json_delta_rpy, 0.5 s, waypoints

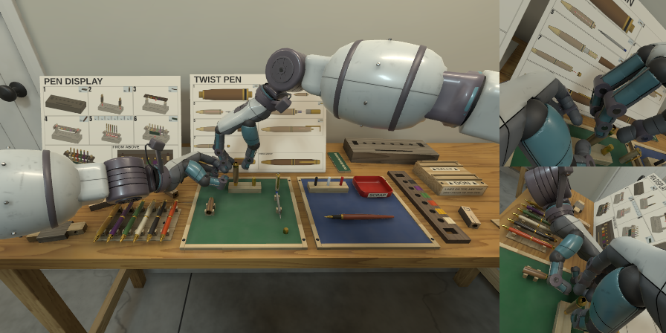R 805 34 93, 1 -1 -100, 22 98 0, 21, tips 21 38 153, 34 79 155, 9 79 155. L 809 61 44, 8 -91 -41, -99 -13 10, 13, tips 24 -34 134, 26 -81 136, 8 -54 93. Base. Head 0 32. Camera 269 0 419, 84 0 -54, 0 -100 0

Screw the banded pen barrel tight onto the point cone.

{"right": {"position": {"x": 1.2, "y": 0.9, "z": -0.3}, "rotation": {"roll": 0.1, "pitch": 0.9, "yaw": 53.9}, "thumb": {"thumb_x": -0.4, "thumb_y": 0.6, "thumb_z": 0.0}, "middle": {"middle_x": 0.0, "middle_y": 0.4, "middle_z": -0.1}}, "left": {"position": {"x": -0.7, "y": 0.5, "z": 0.4}, "thumb": {"thumb_x": 0.0, "thumb_y": -0.1, "thumb_z": 0.0}, "index": {"index_x": 0.1, "index_y": 0.7, "index_z": -0.1}, "middle": {"middle_x": 0.0, "middle_y": 0.4, "middle_z": -0.7}}, "base": {"forward": -0.1, "left": 0.1, "turn_left": 0.0}, "head": {"pan": 0.0, "tilt": 0.1}}
